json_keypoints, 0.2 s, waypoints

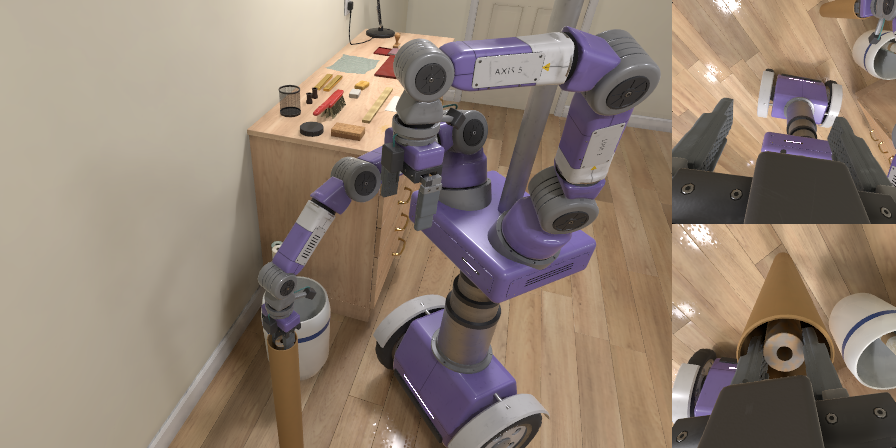R 580 -69 627, 0 0 -100, 36 -93 0, 36. L 420 170 1170, 0 0 -100, 0 -100 0, 94. Camera 799 687 1604, -35 -72 -60, -90 43 1
{"right": {"points": [580.2, -69.1, 746.9, 570.1, -42.9, 626.9, 590.2, -95.1, 626.8]}, "left": {"points": [420.4, 169.9, 1289.6, 420.4, 112.9, 1169.6, 420.4, 226.9, 1169.6]}}

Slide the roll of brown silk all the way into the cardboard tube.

{"right": {"points": [580.8, -69.2, 748.2, 569.5, -40.1, 628.3, 591.0, -98.2, 628.2]}, "left": {"points": [420.3, 170.3, 1289.9, 420.2, 113.3, 1169.9, 420.3, 227.3, 1169.9]}}
